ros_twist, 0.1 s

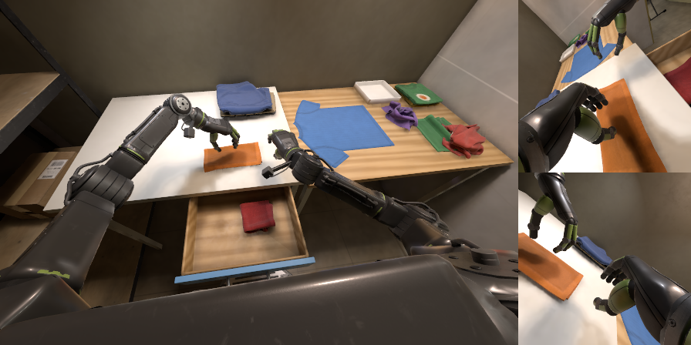R 528 -127 895, 52 9 -85, 84 14 53, 40, tips 14 19 124, 21 74 125, 4 74 126, -12 75 122, -28 77 109. L 581 50 872, -3 -7 -100, -16 98 -7, 47, tips 15 -16 124, 21 -78 125, 4 -78 125, -13 -78 122, -28 -80 110. Base. Head -8 55. Camera 95 -11 1374, 57 -8 -82, -14 -99 0

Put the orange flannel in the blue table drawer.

right_twist: {linear: {x: 0.000, y: 0.000, z: 0.000}, angular: {x: 0.00, y: 0.00, z: 0.00}}
right_gripper: {position: 0.040}
right_thumb: {thumb_x: 0.000, thumb_y: 0.000, thumb_z: 0.000}
right_index: {index_x: 0.000, index_y: 0.000, index_z: 0.000}
right_middle: {middle_x: 0.000, middle_y: 0.000, middle_z: 0.000}
right_ring: {ring_x: 0.000, ring_y: 0.000, ring_z: 0.000}
right_little: {little_x: 0.000, little_y: 0.000, little_z: 0.000}
left_twist: {linear: {x: 0.012, y: -0.044, z: -0.018}, angular: {x: 0.14, y: -0.04, z: -0.27}}
left_gripper: {position: 0.048}
left_thumb: {thumb_x: 0.000, thumb_y: 0.000, thumb_z: 0.000}
left_index: {index_x: 0.000, index_y: 0.000, index_z: 0.000}
left_middle: {middle_x: 0.000, middle_y: 0.000, middle_z: 0.000}
left_ring: {ring_x: 0.000, ring_y: 0.000, ring_z: 0.000}
left_little: {little_x: 0.000, little_y: 0.000, little_z: 0.000}
cmd_vel: {linear: {x: 0.000, y: 0.000}, angular: {z: 0.00}}
head: {pan: 0.00, tilt: 0.00}
